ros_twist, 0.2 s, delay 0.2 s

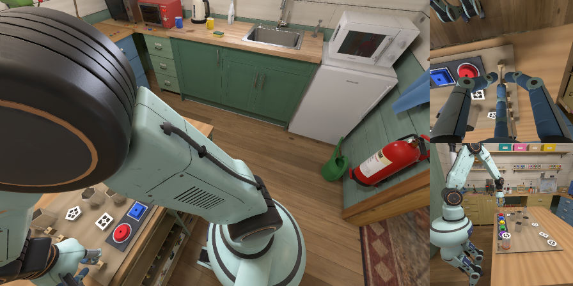R 336 265 100, 1 1 -100, 65 76 1, 15, tips 0 -16 147, 13 8 147, -13 8 147. Base. Camera 2 141 669, 24 -57 -78, -92 -39 0

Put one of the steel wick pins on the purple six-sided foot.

twist: {linear: {x: -0.005, y: -0.002, z: -0.001}, angular: {x: -0.04, y: 0.03, z: -0.04}}
gripper: {position: 0.005}
thumb: {thumb_x: 0.000, thumb_y: -0.006, thumb_z: 0.007}
index: {index_x: 0.001, index_y: 0.003, index_z: 0.012}
middle: {middle_x: -0.008, middle_y: 0.006, middle_z: 0.009}
cmd_vel: {linear: {x: 0.000, y: 0.000}, angular: {z: 0.00}}
